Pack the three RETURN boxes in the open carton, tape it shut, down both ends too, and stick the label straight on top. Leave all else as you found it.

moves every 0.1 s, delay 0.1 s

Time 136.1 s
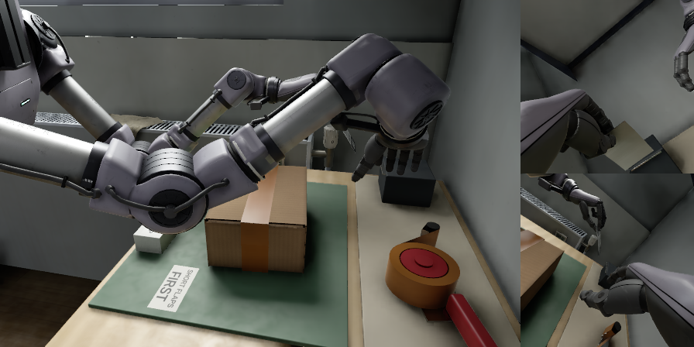C525 R551569389505599513536486592048t558543617i526608621m505604628r485590623l464584608e469555356 L541558459575564484437577513000t515461623i521450625m505450625r488457556l472460551e425587448

Rt484539472m500525482r497531483l495523484 Lt500494498m500502499
Rt486517488m500509491r499513490l498510491
Rt494505498i500502498r499508492l499505494
Rl499504496 L502499496500502500500
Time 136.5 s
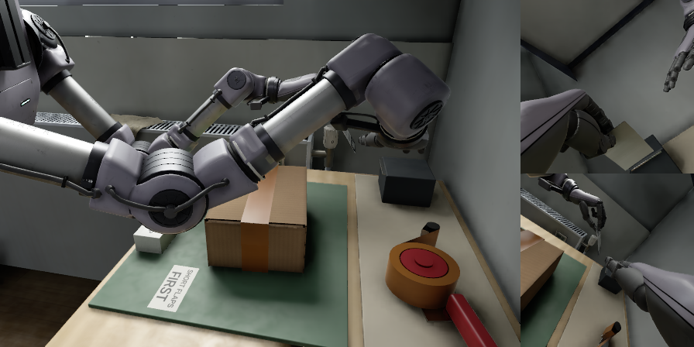C525 R551569389505599513536486592029t557603575i530642598m505652603r481639603l457618589e469555356 L541558459575564484437577513000t515461623i521450625m505450625r488457556l472460551e425587448

Rt498501500 L511495482501507500500
Rr500502498l500501499 L520492468501512501500
L524490462501515501500
L524490461501516501500
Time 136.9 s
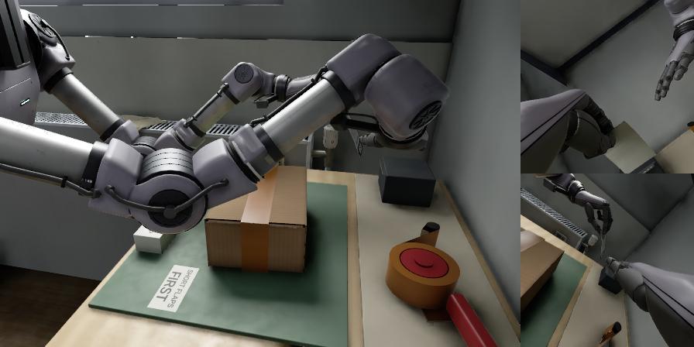C525 R551569389505599513536486592029t556604575i530643597m505653602r480644598l456622586e469555356 L547556450572565476439576522000t515461623i521450625m505450625r488457556l472460551e430584447

L523491462500515500500
L521492466500513500500
L512495480500508500500
L504498493
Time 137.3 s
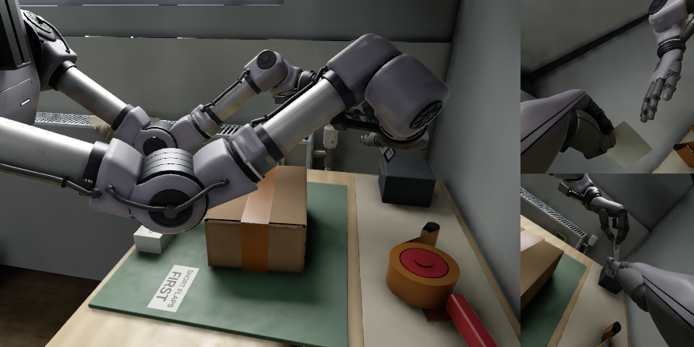C525 R551569389505599513536486592029t556604575i530643597m505653602r480645597l456622586e469556356 L556552434565565462444576534000t515461623i521450625m505450625r488457556l472460551e440573445

hold
hold
hold
hold
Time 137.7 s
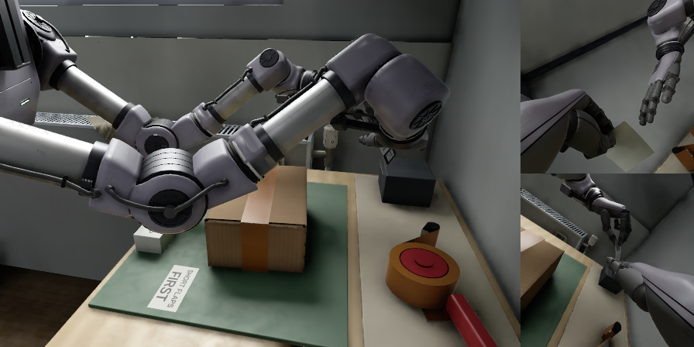C525 R551569389505599513536486592029t556604575i530643597m505653602r480645597l456622586e469555356 L556552433565565461445576535000t515461623i521450625m505450625r488457556l472460551e441572445

B498498502
B494493506
B488485512
B481476519
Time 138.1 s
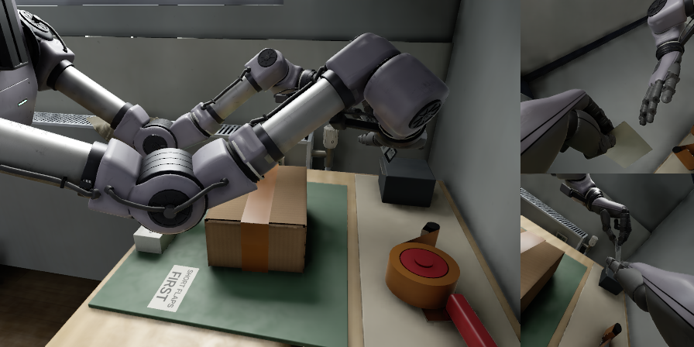C525 R551569390505599514535486592029t556604575i530643597m505653602r480645597l456622585e469555355 L555552434566565462444576534000t515461623i521450625m505450625r488457556l472460551e440572444

B475469525
B471462530
R499501499 B468458534
B463452538
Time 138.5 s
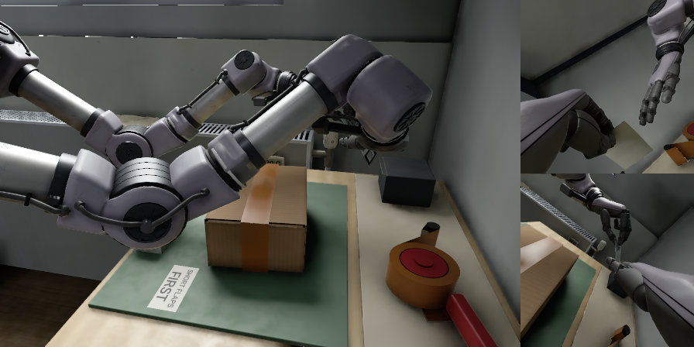C525 R541569387504599514527486595029t556604575i530643597m505653602r480645597l456622585e464555347 L542552432568565467442576530000t515461623i521450625m505450625r488457556l472460551e429572435

B461449540
B459446543
B459446543
B459445544
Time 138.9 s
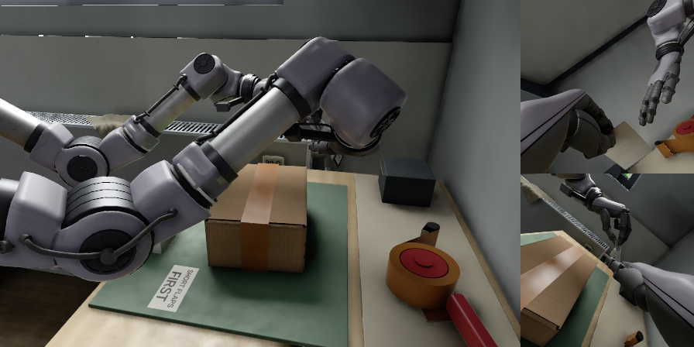C525 R530569383502599514517486598029t556604575i530643597m505653602r480645597l456622585e456555334 L526553427571565475439576523000t515461623i521450625m505450625r488457556l472460551e411572416

B461448542
B463451539
B465454536
B469459533
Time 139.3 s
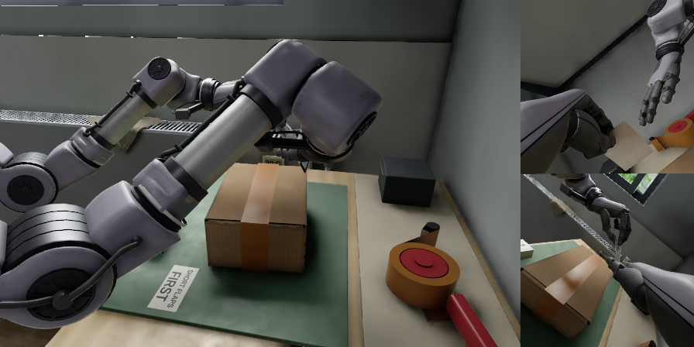C525 R516569376500599514503486599029t556604575i530643597m505653602r480645597l456622585e450555319 L506552419574565485436576514000t515461623i521450625m505450625r488457556l472460551e395572395

B473465529
B478472524
B483479517
B489487510
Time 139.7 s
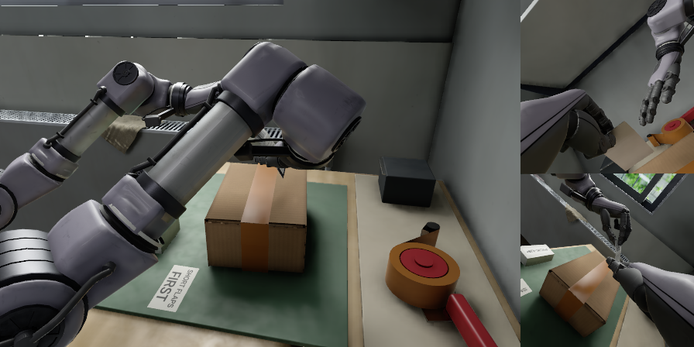C525 R508569372499599514495486599029t556604575i530643597m505653602r480645597l456622585e448555308 L495553414575565491435576509000t515461623i521450625m505450625r488457556l472460551e386572379

B495494504
hold
hold
hold
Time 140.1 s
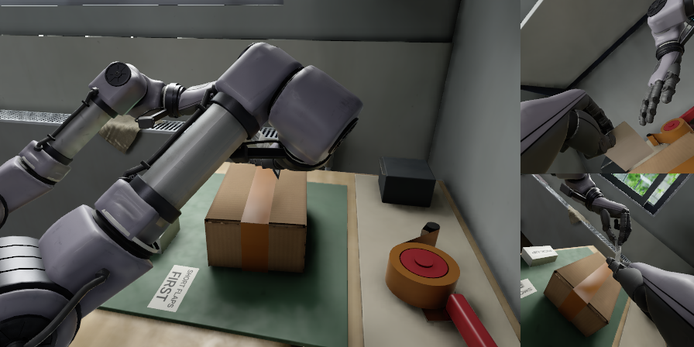C525 R507569371499599514494486599029t556604575i530643597m505653602r480645597l456622585e447555306 L493552413575565493435576508000t515461623i521450625m505450625r488457556l472460551e384572375

hold
hold
hold
hold
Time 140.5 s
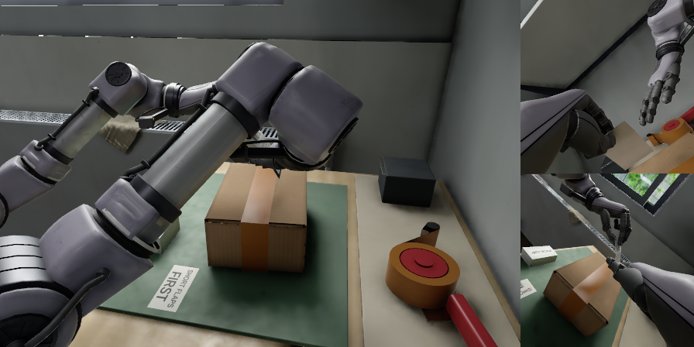C525 R507569371499599514494486599029t556604575i530643597m505653602r480645597l456622585e447555306 L493552413575565492435576508000t515461623i521450625m505450625r488457556l472460551e384572375

R504509489 L510504494500501501500
R507518479500501500500 L520508489499501502500
R508519478 L520507488t501493498m500501500
R506513484500501500500 L514505492500501501500
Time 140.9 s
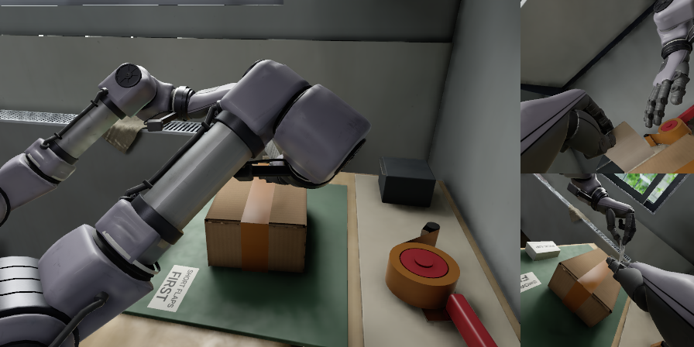C525 R509574365499599514495486599029t556604575i530643597m505653602r480645597l456622585e447559302 L499555410574567491434575508000t515461623i521450625m505449625r488457556l472460551e386570374

R503507493 L507503497
L502500500500500500500
hold
hold
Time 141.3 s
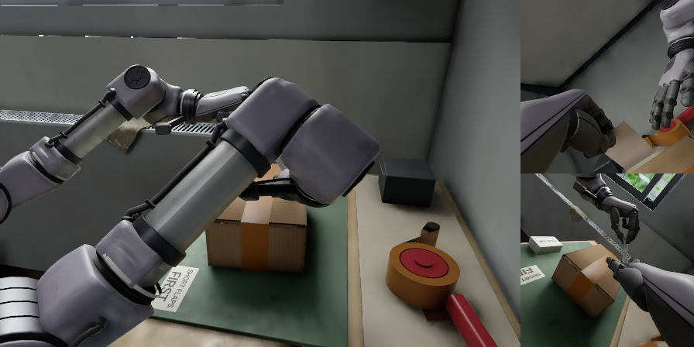C525 R510577362499599514495485599029t556604575i530643597m505653602r480645597l456622585e448561299 L501555408574567490434574509000t515461623i521450625m505449625r488457556l472460551e388568373

L497509500500499500500
R499500500 L494518500
L490521500500499500500
R500501502 L487519501500499499500
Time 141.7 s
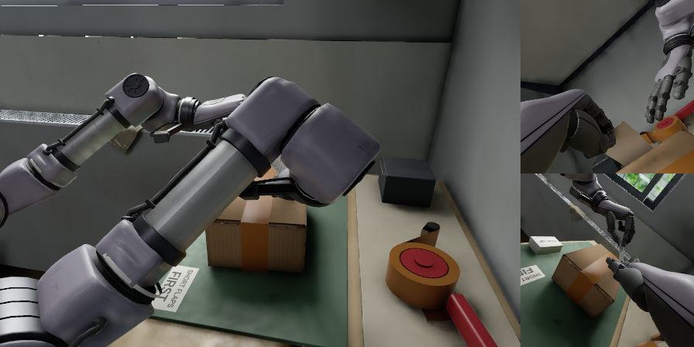C525 R510577362499599514495486599029t556604575i530643597m505653602r480645597l456622585e448561299 L500560408574567491434574508000t515461623i521450625m505449625r488457556l472460551e387570372

R501503513 L486517502500500498500t501494498m500503498
R501506524 L485517502500500498500
R500508530 L485517503499500497500
R499510529500499499500 L487517502499500497500
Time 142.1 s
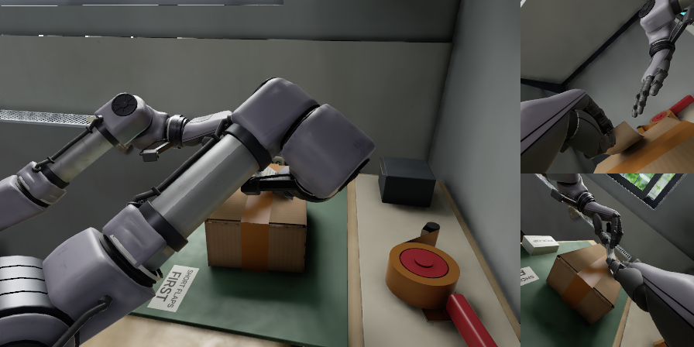C525 R511579369499599514495486599029t556604575i530643597m505653602r480645597l456622585e448558302 L493568409576565492436576507000t515461623i521450625m505449625r488457556l472460551e381577371

R500511527 L489519501500500497500
R500513527 L490520501500500497500
R499518522 L492518501
R498522516 L495515501499501498500
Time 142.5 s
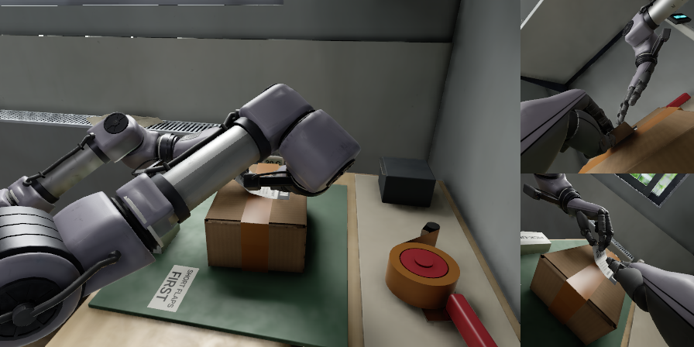C525 R510584381499599514494486599029t556604575i530643597m505653602r480645597l456622585e447550309 L489576410579561492439579507000t515461624i521450625m505449625r488457556l472460551e374583370

R499522509 L497510500
R499518505
R500511502
Ri500499501m500498503
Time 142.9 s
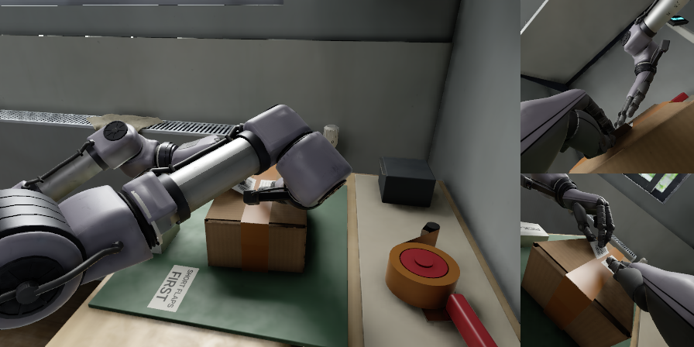C525 R510591385500599515494485599031t556604575i530644596m505656598r480645597l456622585e447547311 L488579410580560491441580507000t515461624i521450625m505449625r488457556l472460551e372585371

Ri500499501r500499501
Rm500496505
Ri500498502 Lt500495499i500503499m500501500
Rm500495506r500498502 L500499500t500498500i500501500
Rm500494507 L500497500t500501500i500499500m500499500
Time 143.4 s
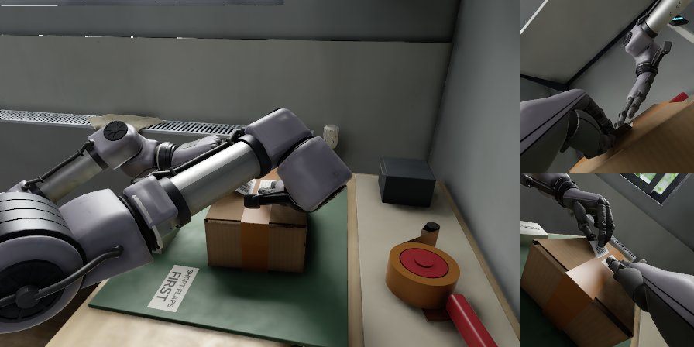C525 R511592385500599517494483598031t556604575i530645595m505656598r480645596l456622585e447548311 L488579410579560490440580507000t515461624i521449625m505449625r488457556l472460551e372585371

Ri500498502m500493508r500498502 L501496500
Ri500497503m500493508r500498503 L501495500t500501500i500499500m500499500
R498505498m500493508 L500496500t500501500i500498500m500498500
Rm500492509 L499496500t500503500i500496500m500497500
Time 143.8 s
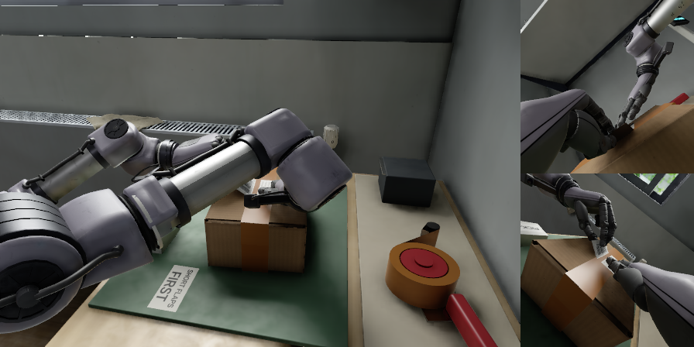C525 R511592385500599517494483598031t555604575i530644596m505656599r480645597l456622585e447548311 L488578410579560490440580507000t515463624i521449625m505448625r488457556l472460551e372584371

Ri500497503 L498496500t500507500i501491500m500491500r500501503l500501502
Rm500492509r500499501 L496495500t500508499i501490500m500491500r500501505l500502505
Ri500497503m500491509 L494496500t500508499r500501505l501502506
Ri500497504m500491509 L493497500t500506499r500501505l500501505
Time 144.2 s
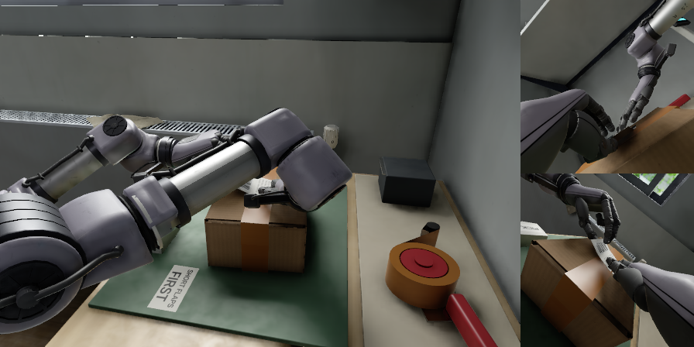C525 R511592386500598517494483598030t555604575i530643597m505655600r480644598l456622585e447548311 L488576410579560491440580507014t515469624i522441625m505440625r488458559l473461553e372584371

Rm500491509 L488497501t500504500i500499500r500501505l500500503
Rm500491510 L484496502r500501504l500500502
Ri500498502 L480494502
L477494503t500497500
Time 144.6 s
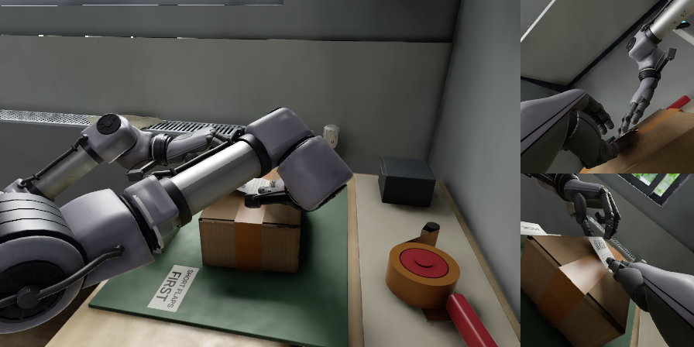C525 R511592386500598518493483598029t555604575i530643598m505654601r480644598l456622585e447548311 L485574410580560491441580507022t515475624i522437625m505438625r489459565l473462558e370586371

Ri500499501 L474499506t500495500
L471506512500502500500t500495500
Rm500490510 L475514517500508500500t500496500
L483520519500513500500
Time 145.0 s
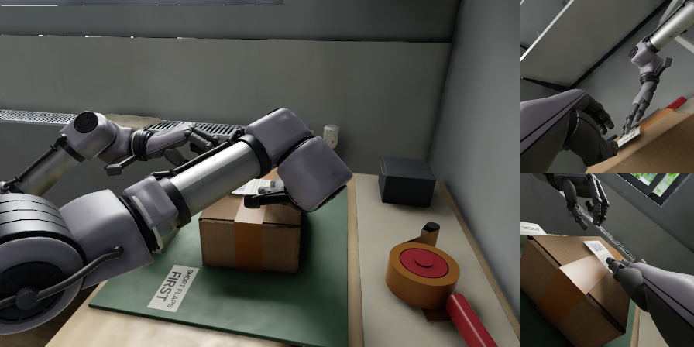C525 R511592386500598518493482598029t555604575i530643597m505654601r480644598l456622585e447548311 L475573413579560491440580507019t515472624i522437625m505438625r489460566l473462559e362590374

Rr500499500 L490525518500514500500
Rm500490511r500500499 L495528513500511500500
Rr500501499 L505527506500507500500
R497506497 L514521500
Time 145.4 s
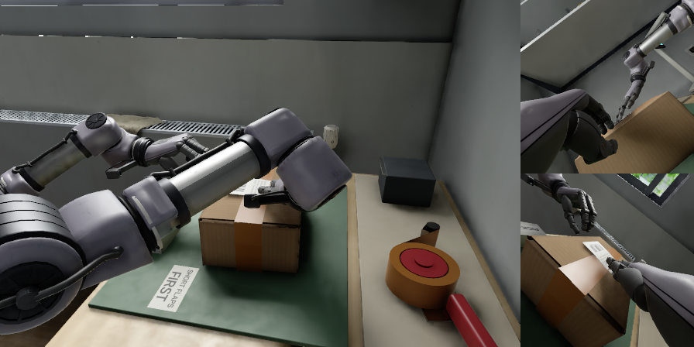C525 R511592386500598518493482598029t555604575i530643598m505654601r480644598l456622585e447548311 L469584420576560476443580518016t515469624i522437625m505438625r489460566l473462559e356586389

R492505498i500499501m500491510 L513511498
R484505499m500492509 L505504498t500500501m500497502
R475506500m500491509
R472505500 L502503497m500495502
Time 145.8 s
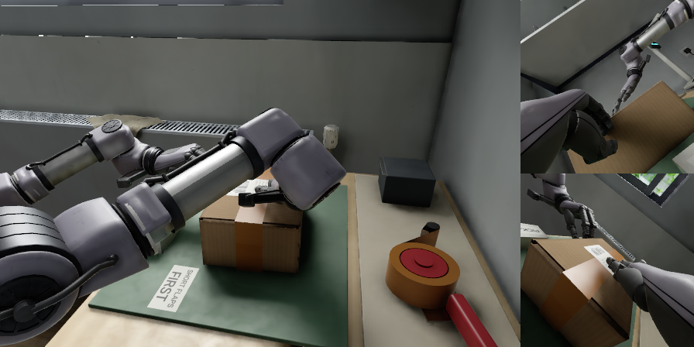C525 R508591386500598518494483598029t555604575i530642598m505654602r480645597l456622585e444553311 L472589421576560474444580520015t515469624i522438625m505441624r489460566l473462559e360584390

R471505500i500500501 Lm500496502
R472506499m500491508 Lm500495503
R474507499 Lm500495503
R480506499496499501500i500499500m500490509 Lm500494503
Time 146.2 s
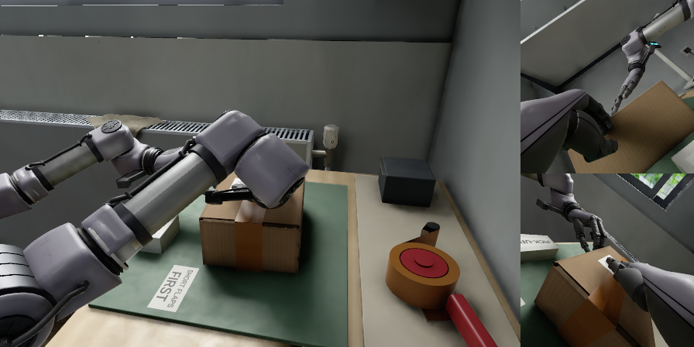C525 R497591387500598518495482598029t555604575i530643597m505653602r480645597l456622585e435564312 L472589421576559475444580520015t515469625i522438625m505440624r489460566l473462559e360584390

R488506499i500497503
Ri500500499m500489510 Lm500494503
Ri500502497m500491509 Lm500493503
hold
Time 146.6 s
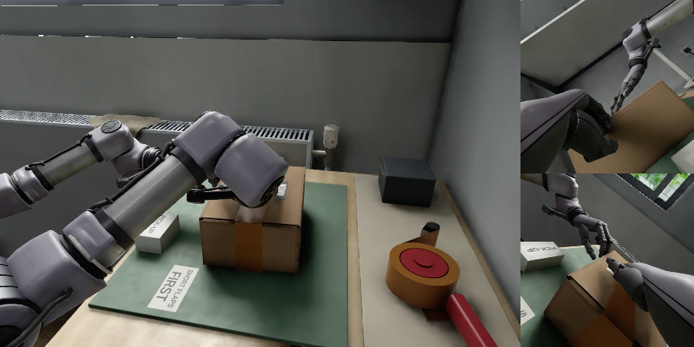C525 R492591388500598518495482598027t555604575i530641600m505652603r480645597l456622585e431567313 L472589421576560475444580520015t515469625i522438625m505440624r489460566l473462559e360584390

R498505496i500502496 L501501498t500501499i500499500m500491503
R499492494i500502496 L488491503t500504500i500495500m500487503
R501477491i500502496m500491510 L475477509t500508500i501492500m500482502
R504466484i500500499 L472467517t500510500i501490500m500487499
R506463478m500505496 L479462521t500511500i501489500m500494498
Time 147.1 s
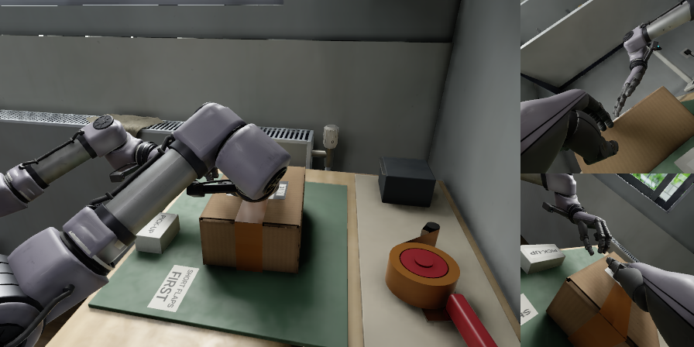C525 R492587386499599516495484599024t555604575i530642599m505645610r480645597l456622585e432566313 L467584423576560475443580520027t515472625i522433625m505427627r489460566l473462559e355585392

R508467470i500499500m500507493 L488457521t500511500i501489500m500496499
R508471463i500503496m500506493 L493456519t500512500i501489500m500494499
R507475458m500504495 L495455517t500512500i501489500m500491500
R504478457 L498457514t500512500i501489500m500490500
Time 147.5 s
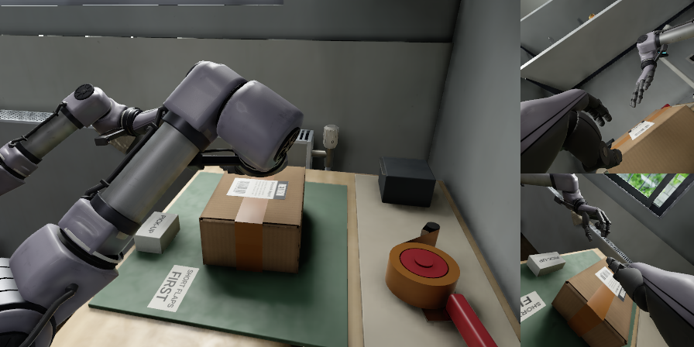C525 R495572374500599515494485599026t555604575i530639602m505651605r480645597l456622585e437565309 L460566432576560474443580520052t515486625i524419625m505419625r489460566l473462559e352580401

R502481457 L500473508t500511500i501489500m500489500
R501484458 Lt500511500i501489500m500489500
R500492473 Lt500511500i501490500m500489500
R499498490 Lt501511499i501491500m500489500
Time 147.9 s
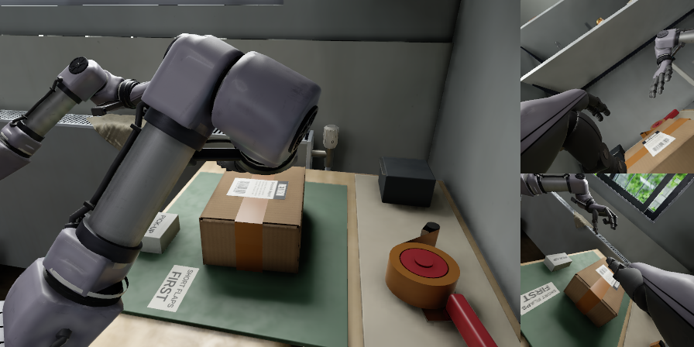C525 R496563355500599515494485599027t555604575i530640601m505653602r480645597l456622585e443569297 L460554436576560474443580520080t514501625i525405625m505405625r489460566l473462559e354575406

R499500500 Lt501508499i501493499m500492500
hold
L500500500
hold
